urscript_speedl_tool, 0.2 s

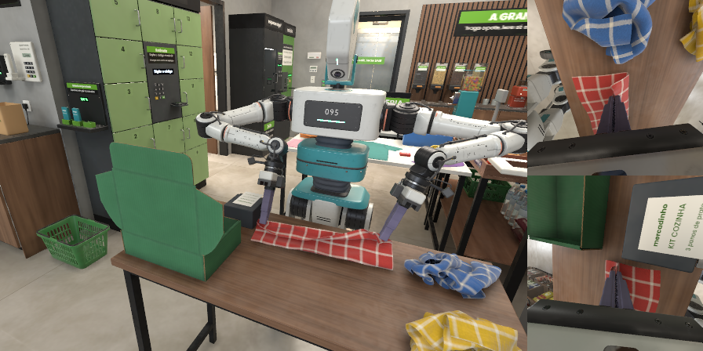R 12 499 853, -17 91 -38, 37 41 83, 3. L 375 476 736, -37 93 -8, -24 -18 -95, 3. Base. Camera 558, 1 36 93, 100 -2 0

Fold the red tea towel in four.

speedl(in_tool([0.001, 0.074, 0.003, 0.28, 0.00, -0.02]), a=5) # right
rq_move(255) # right
speedl(in_tool([0.033, -0.097, 0.037, -0.11, -0.18, 0.37]), a=5) # left
rq_move(250) # left
set_base([0.000, 0.000, 0.00])
